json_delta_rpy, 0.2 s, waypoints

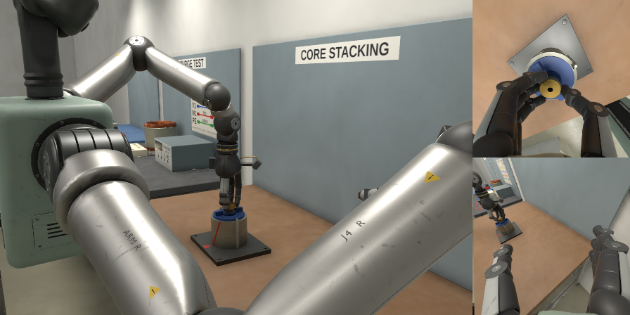R 527 -445 301, 61 72 -33, 75 -66 -4, 126, tips 0 -75 145, 23 74 147, 0 74 147, -23 74 147. L 518 124 136, 1 1 -100, -69 -72 -1, 31, tips 0 23 145, 23 -15 145, 0 -25 147, -23 -16 145. Base. Camera -36 -800 499, 52 83 -21, 85 -53 -1

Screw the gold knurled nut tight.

{"right": {"position": {"x": 0.1, "y": 0.4, "z": 0.1}, "rotation": {"roll": -0.1, "pitch": -0.1, "yaw": 0.0}}, "left": {"position": {"x": 0.7, "y": 1.5, "z": 0.3}, "rotation": {"roll": 0.0, "pitch": 0.1, "yaw": -20.6}, "grip": 0.13, "thumb": {"thumb_x": 0.0, "thumb_y": -10.5, "thumb_z": -3.5}, "index": {"index_x": 0.0, "index_y": 0.8, "index_z": -0.1}, "middle": {"middle_x": 0.0, "middle_y": 10.7, "middle_z": -2.7}, "ring": {"ring_x": 0.0, "ring_y": -0.3, "ring_z": 0.1}}, "base": {"forward": 0.3, "left": -0.1, "turn_left": 0.0}}
